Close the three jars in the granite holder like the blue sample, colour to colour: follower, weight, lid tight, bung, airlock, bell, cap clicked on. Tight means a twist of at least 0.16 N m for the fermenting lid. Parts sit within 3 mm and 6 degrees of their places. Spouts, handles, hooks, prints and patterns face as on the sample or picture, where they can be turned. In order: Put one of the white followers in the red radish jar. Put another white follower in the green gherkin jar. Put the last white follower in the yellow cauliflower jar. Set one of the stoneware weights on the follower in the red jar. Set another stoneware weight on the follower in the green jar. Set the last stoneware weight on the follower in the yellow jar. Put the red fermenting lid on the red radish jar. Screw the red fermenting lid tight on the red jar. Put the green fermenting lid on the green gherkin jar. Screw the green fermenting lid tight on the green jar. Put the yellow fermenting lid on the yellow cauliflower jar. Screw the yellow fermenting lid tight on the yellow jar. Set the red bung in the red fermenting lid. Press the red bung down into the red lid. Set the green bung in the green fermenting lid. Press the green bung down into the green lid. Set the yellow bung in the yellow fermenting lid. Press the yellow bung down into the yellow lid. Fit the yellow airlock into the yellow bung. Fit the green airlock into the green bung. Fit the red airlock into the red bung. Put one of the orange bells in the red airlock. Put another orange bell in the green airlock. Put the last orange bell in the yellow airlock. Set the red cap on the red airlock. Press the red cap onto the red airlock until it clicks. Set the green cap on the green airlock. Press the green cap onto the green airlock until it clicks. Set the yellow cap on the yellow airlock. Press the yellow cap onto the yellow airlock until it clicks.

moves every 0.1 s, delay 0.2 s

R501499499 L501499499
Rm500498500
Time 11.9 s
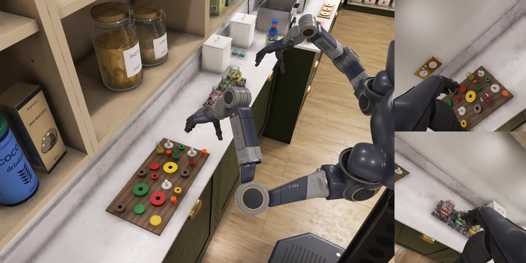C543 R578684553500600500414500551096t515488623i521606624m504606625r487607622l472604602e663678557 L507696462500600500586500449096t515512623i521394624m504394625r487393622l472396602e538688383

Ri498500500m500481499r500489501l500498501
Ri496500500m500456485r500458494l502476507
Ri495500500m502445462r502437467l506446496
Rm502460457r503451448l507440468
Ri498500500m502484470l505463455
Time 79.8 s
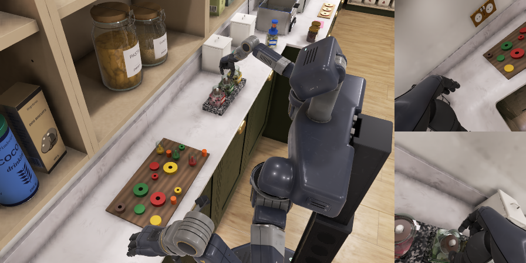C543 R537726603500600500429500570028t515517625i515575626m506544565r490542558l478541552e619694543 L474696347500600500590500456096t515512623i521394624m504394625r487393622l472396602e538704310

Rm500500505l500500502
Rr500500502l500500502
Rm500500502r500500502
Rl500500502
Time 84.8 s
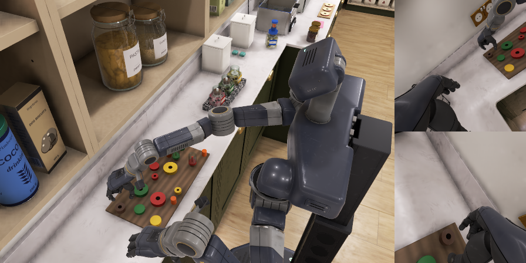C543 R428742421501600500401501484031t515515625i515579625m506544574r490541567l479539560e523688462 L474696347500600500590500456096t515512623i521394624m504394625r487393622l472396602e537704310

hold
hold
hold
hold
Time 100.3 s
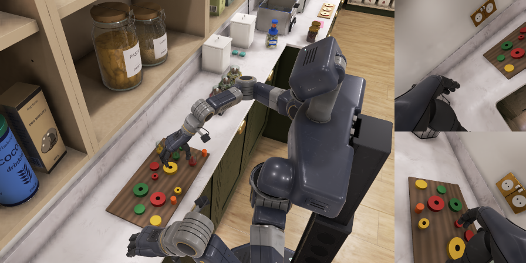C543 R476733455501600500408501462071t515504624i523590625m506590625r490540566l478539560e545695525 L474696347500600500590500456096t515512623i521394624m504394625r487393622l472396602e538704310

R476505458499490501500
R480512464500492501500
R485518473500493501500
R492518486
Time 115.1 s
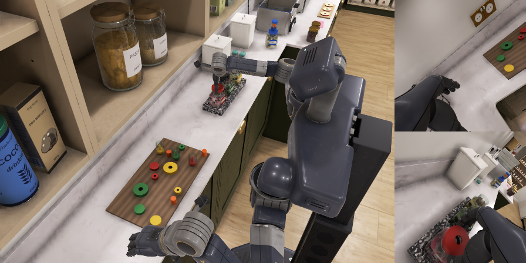C543 R524728579500600500522500598053t515512624i524580625m506580625r490542556l478542551e597686548 L474696347500600500590500456096t515512623i521394624m504394625r487393622l472396602e537704310

R500499499499501500500t501509499i500495500m499495499
Rt500503500i500498500m500498500
R501499499500500500500t500499500i500501500m500501500
R501499499500498500500t500498500i500502500m501502500
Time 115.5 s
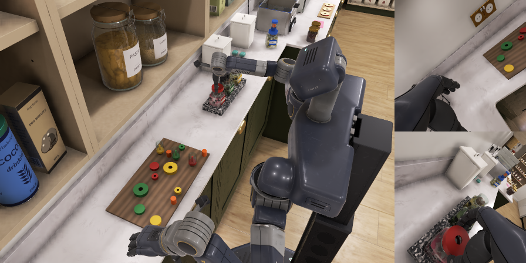C543 R524728579500600500523501597054t515512624i524581625m506580626r490542556l478542551e596686548 L474696347500600500590500456096t515512623i521394624m504394625r487393622l472396602e537704310

R501499499500488500500t500497500i500503500m500503500
R501499499500476500500t500496500i500504500m500504500
R501500500500464500500t500495500i500505500m500507500r500498503l500499501e534501497
R502500500500455501500m500505500r500498506l501498505
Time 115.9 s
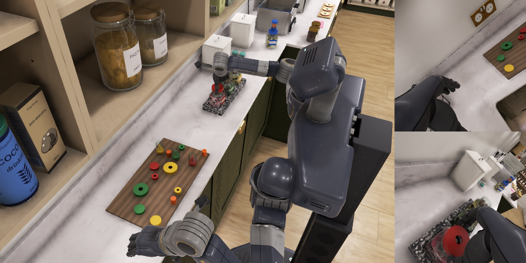C543 R524727578500600500504500600060t514508624i524584625m506584626r490542556l478542551e602686547 L474696347500600500590500456096t515512623i521394624m504394625r487393622l472396602e537704310

R502499500500452501500r500499505l500498504e540507491
R501499500500453501500t501500500r500500503l501499506
R501500500500454500500r500500502e522502493
R501500500500456501500m500499500r500500502l501499504
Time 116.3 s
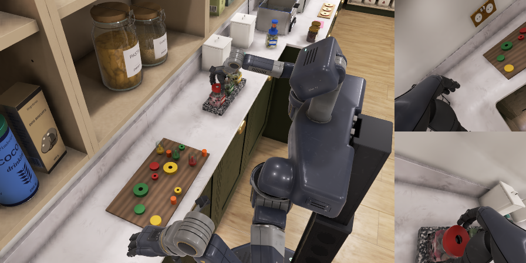C543 R524728578501600499431501573068t515505624i524588625m506589626r490541562l478540557e618689544 L474696347500600500590500456096t515512623i521394624m504394625r487393622l472396602e537704310

R501499500500457501500r500500502l500500502
R501499500500457501500r500500502l500500501e492509501
R501499500500456500500r500500502
R501500500500453500500r500500502
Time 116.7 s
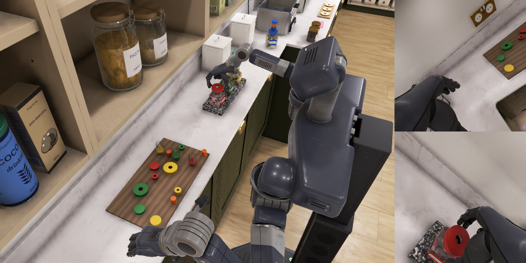C543 R524727578500600499403500523067t515505624i524588625m506588626r490541564l478539559e619691543 L474696347500600500590500456096t515512623i521394624m504394625r487393622l472396602e537704310

R500500499500451500500
R500500499501450501500e454488510
R501499499501453501500e454480507
R501499500500463500500
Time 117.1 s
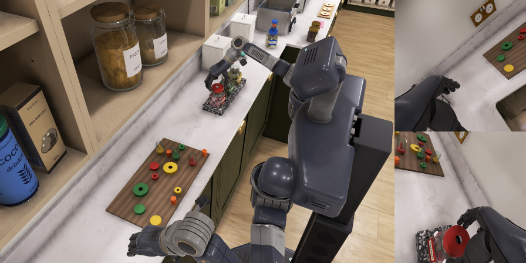C543 R524728578500600500413500451067t515505624i524588625m506588626r490540566l478539559e603690547 L474696347500600500590500456096t515512623i521394624m504394625r487393622l472396602e537704310

R501499500500475500500t500505500i500495500m500495500
R502499500501488500500
Rt500505500i500495500m500495500
Rt500504500i500495500m500495500
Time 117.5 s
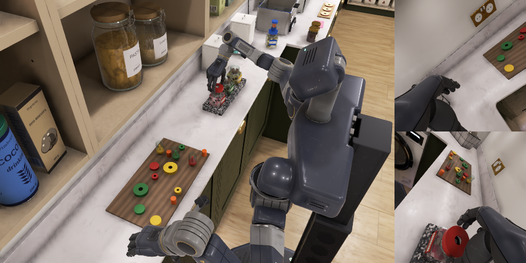C543 R524727578499600500439499421060t515509624i524584625m506584626r490540566l478539559e589685547 L473696347500600500590500456096t515512623i521394624m504394625r487393622l472396602e537704310

R501500500500500500500t500504500i500495500m500495500
Rt500499500i500499500m500499500
R501500499500505500500t500504500i500498500m500498499
R501500500500515500500t500509500i499497500m500496499r500500497l501500498e520504501
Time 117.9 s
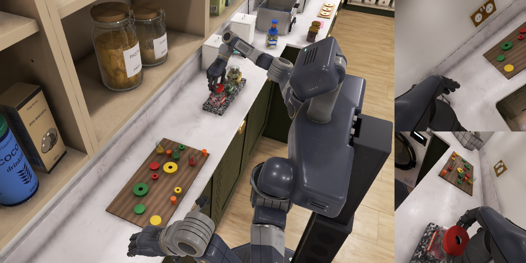C543 R524727578500600500439500421055t515510624i524581626m506581626r490540566l478539559e589684547 L474696347500600500590500456096t515512623i521394624m504394625r487393622l472396602e538704310

R502500500500527500500t501513499i499495500m500495499
R502500499500539500500r500500497l501500497
R502500499500547500500t501512499i499493499m500493499r500500497e550512493
R501500499500550500500l501500498
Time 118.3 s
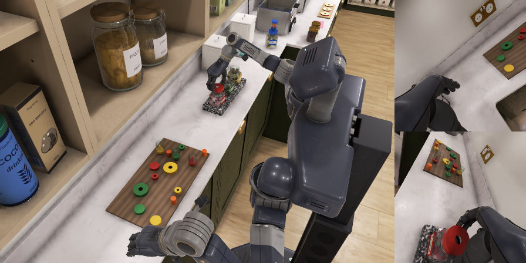C543 R524728579500600500413500450053t514512625i524581626m506581625r490540563l479539557e603689547 L474696347500600500590500456096t515512623i521394624m504394625r487393622l472396602e537704310

R501500499500549500500t502511499r500500497l500500498e536498492
R501500499500545501500l500500498
R501500499500542501500r500501497l500500498
R501499499500541500500
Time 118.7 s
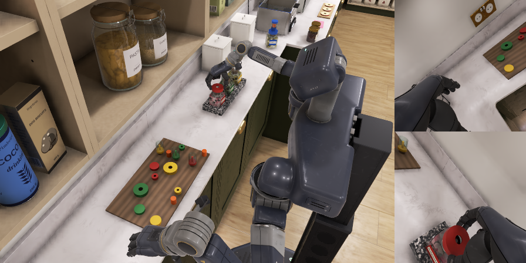C543 R524728578500600500402500521053t514512624i524581625m506580625r490540560l479539554e620688543 L474696347500600500590500456096t515512623i521394624m504394625r487393622l472396602e537704310

R501499499500541499500t502512499r500501498l500501498
R501500499500543499500
R501500499501544500500
R501499499501546500500r500501499l500501499
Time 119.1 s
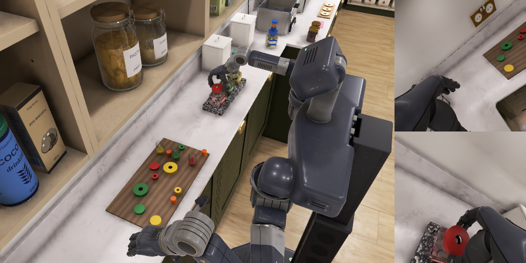C543 R524728578500600499441501580053t514512625i524581625m506581625r490541557l478540552e620682544 L474696347500600500590500456096t515512623i521394624m504394625r487393622l472396602e537704310

R501499499500548499500e460493509
R500499500500546499500
R500499500500538499500r499501499e459494505
R501499499500527499500
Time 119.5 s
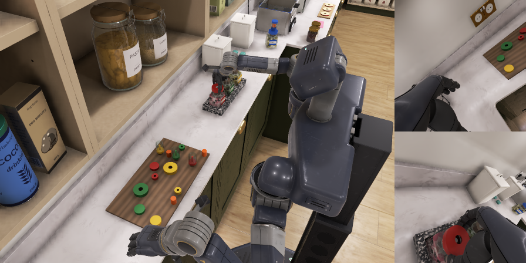C543 R524728578499600499498501600053t515512625i523580625m506580625r490542557l478541551e605680548 L474696347500600500590500456096t515512623i521394624m504394625r487393622l472396602e538704310

R501498499500513499500
hold
hold
hold
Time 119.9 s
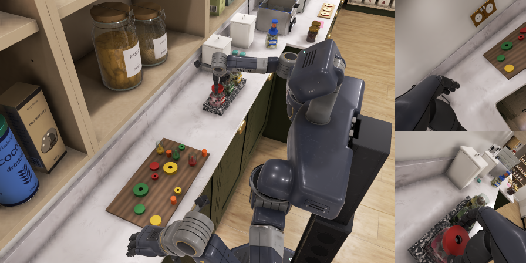C543 R524728578499600500522501598053t515512624i523580625m506580625r489543556l478541551e598679548 L474696347500600500590500456096t515512623i521394624m504394625r487393622l472396602e537705309

hold
hold
R500499498
hold
hold
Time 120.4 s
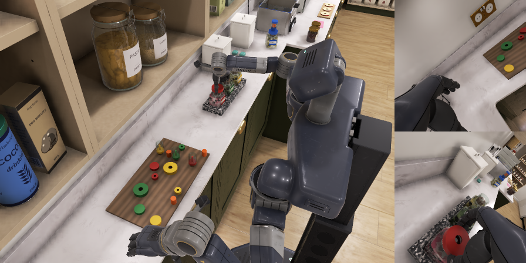C543 R524728578500600500522501598053t515512625i523581625m506580625r489543556l478541551e597679548 L474696347500600500590500456096t515512623i521394624m504394625r487393622l472396602e537705309

Rt502510499i500495500m500495499
Rt501504500i500498500m500498500
Rt500499500i500501500m500501500
R500499499500498500500t500498500i500502500m500501500
R500499499500489500500t500497500i500503500m500502500
R501499499500477500500t500496500i500503500m500503500
R502499499500464500500t500495500i500505500m500506500r500500503l500499502e534500497
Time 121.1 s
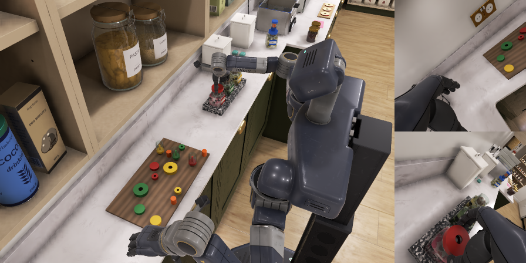C543 R524728578500600500518500598057t515511625i524583625m506583626r489543556l478541551e599679548 L474696347500600500590500456096t515512623i521394624m504394625r487393622l472396602e537705309

R502499500500455500500m500506500r500499503l501498505
R502499500500452501500i500502500m500503500r500498507l500499504
R502500500500452501500e533508491
R501500501500455501500m500499500r500500503l500500502e522504493
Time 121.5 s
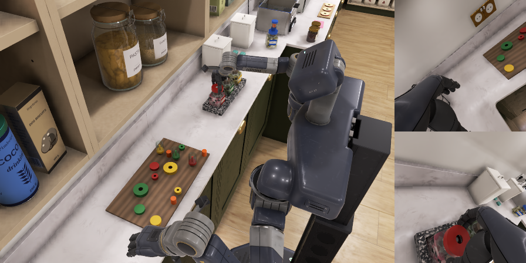C543 R524728578501600499461501592068t515506625i524588625m506589626r490542559l478540554e615682546 L474696347500600500590500456096t515512623i521394624m504394625r487393622l472396602e537705309

R501500501500458501500r500500502
R501500500500459501500r500500502l501500502
R501499500500459501500l501500502e493514501
R501499500500457500500r500500502
